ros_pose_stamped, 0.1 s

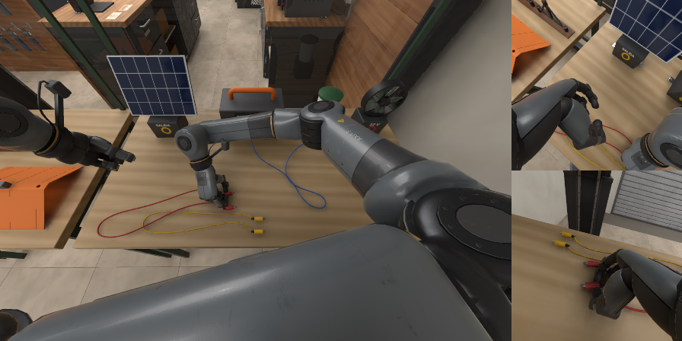R 370 25 -1, -3 -41 -91, -92 38 -14, 1, tips 18 33 107, 25 56 108, 6 44 72, -13 40 65. L 452 234 174, -11 -70 -71, -54 -56 63, 11, tips 17 -27 108, 26 -66 109, 6 -44 75, -13 -40 67. Base. Head -14 58. Camera 117 -16 548, 51 -13 -85, -24 -97 0
right_pose: {position: {x: 0.3703, y: 0.0254, z: -0.0006}, orientation: {x: 0.533, y: -0.820, z: 0.166, w: 0.125}}
right_gripper: {position: 0.0011}
right_thumb: {thumb_x: 0.0176, thumb_y: 0.0325, thumb_z: 0.1070}
right_index: {index_x: 0.0248, index_y: 0.0564, index_z: 0.1082}
right_middle: {middle_x: 0.0056, middle_y: 0.0437, middle_z: 0.0724}
right_ring: {ring_x: -0.0131, ring_y: 0.0403, ring_z: 0.0649}
left_pose: {position: {x: 0.4515, y: 0.2343, z: 0.1743}, orientation: {x: 0.880, y: -0.283, z: 0.060, w: 0.377}}
left_gripper: {position: 0.0108}
left_thumb: {thumb_x: 0.0173, thumb_y: -0.0274, thumb_z: 0.1075}
left_index: {index_x: 0.0257, index_y: -0.0658, index_z: 0.1086}
left_middle: {middle_x: 0.0056, middle_y: -0.0437, middle_z: 0.0746}
left_ring: {ring_x: -0.0131, ring_y: -0.0402, ring_z: 0.0666}
base: {forward: 0.0000, left: 0.0000, turn_left: 0.000}
head: {pan: -0.245, tilt: 1.018}

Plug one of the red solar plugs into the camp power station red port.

right_pose: {position: {x: 0.3704, y: 0.0255, z: 0.0113}, orientation: {x: 0.533, y: -0.821, z: 0.166, w: 0.125}}
right_gripper: {position: 0.0000}
right_thumb: {thumb_x: 0.0176, thumb_y: 0.0345, thumb_z: 0.1060}
right_index: {index_x: 0.0248, index_y: 0.0544, index_z: 0.1072}
right_middle: {middle_x: 0.0056, middle_y: 0.0437, middle_z: 0.0694}
right_ring: {ring_x: -0.0132, ring_y: 0.0403, ring_z: 0.0619}
left_pose: {position: {x: 0.4516, y: 0.2342, z: 0.1744}, orientation: {x: 0.880, y: -0.283, z: 0.060, w: 0.377}}
left_gripper: {position: 0.0105}
left_thumb: {thumb_x: 0.0168, thumb_y: -0.0272, thumb_z: 0.1075}
left_index: {index_x: 0.0254, index_y: -0.0660, index_z: 0.1086}
left_middle: {middle_x: 0.0056, middle_y: -0.0437, middle_z: 0.0747}
left_ring: {ring_x: -0.0131, ring_y: -0.0402, ring_z: 0.0667}
